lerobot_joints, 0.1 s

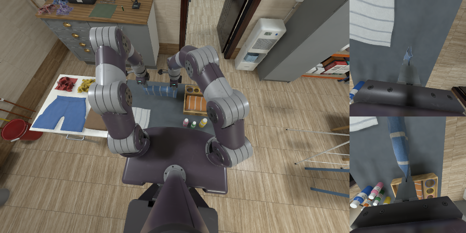R joints -30 45 24 69 0 42 120, 477 54 1023, 0 -1 -100, 100 1 0, 2. L joints 9 36 25 87 0 31 -99, 478 260 1024, 0 0 -100, 100 0 0, 2. Torso joints 863. Base. Camera 0 8 1713, 36 3 -93, 9 -100 0
{"right_j1.pos": -30.3, "right_j2.pos": 44.8, "right_j3.pos": 23.6, "right_j4.pos": 69.3, "right_j5.pos": -0.4, "right_j6.pos": 42.3, "right_j7.pos": 120.2, "right_grip.pos": 2, "left_j1.pos": 9.4, "left_j2.pos": 35.9, "left_j3.pos": 25.4, "left_j4.pos": 87.1, "left_j5.pos": -0.3, "left_j6.pos": 31.4, "left_j7.pos": -99.3, "left_grip.pos": 2, "t1.pos": 863.0, "forward.pos": 0.0, "left.pos": 0.0, "turn_left.pos": 0.0}

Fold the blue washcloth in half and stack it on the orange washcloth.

{"right_j1.pos": -28.3, "right_j2.pos": 41.1, "right_j3.pos": 25.9, "right_j4.pos": 73.7, "right_j5.pos": -0.5, "right_j6.pos": 39.5, "right_j7.pos": 118.3, "right_grip.pos": 1, "left_j1.pos": 6.4, "left_j2.pos": 34.2, "left_j3.pos": 26.3, "left_j4.pos": 89.2, "left_j5.pos": -0.2, "left_j6.pos": 30.0, "left_j7.pos": -96.4, "left_grip.pos": 1, "t1.pos": 863.0, "forward.pos": 0.0, "left.pos": 0.0, "turn_left.pos": 0.0}
